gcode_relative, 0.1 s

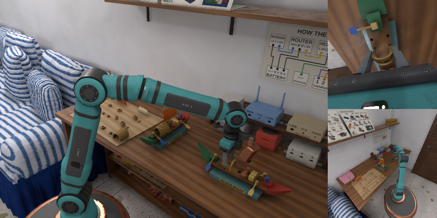R 531 -525 874, 0 0 -100, 100 4 0, 49. Base. Camera -299 -938 1609, 63 61 -48, 69 -73 -1

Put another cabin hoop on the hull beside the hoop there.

G91 G1 X0.4 Y0.1 Z-2.0 A-0.1 B0.0 C0.0 S39.3
